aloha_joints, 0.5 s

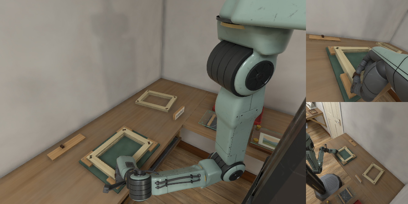R joints -61 -18 119 -52 -88 100, 396 194 35, 38 14 -91, 76 -61 23, 0, tips 22 41 129, 25 66 131, 8 53 82, -13 50 73. Torso joints 728. Base. Camera -26 414 720, 57 -62 -54, -73 -68 1
[-1.060, -0.308, 2.068, -0.915, -1.538, 1.740, 0.00, 0.022, 0.041, 0.129, 0.025, 0.066, 0.131, 0.008, 0.053, 0.082, -0.013, 0.050, 0.073, 0.728, 0.000, 0.000, 0.000]

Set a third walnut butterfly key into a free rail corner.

[-1.016, -0.293, 2.102, -0.824, -1.575, 1.655, 0.00, 0.023, 0.043, 0.128, 0.025, 0.064, 0.130, 0.008, 0.053, 0.081, -0.013, 0.050, 0.072, 0.728, 0.000, 0.000, 0.000]
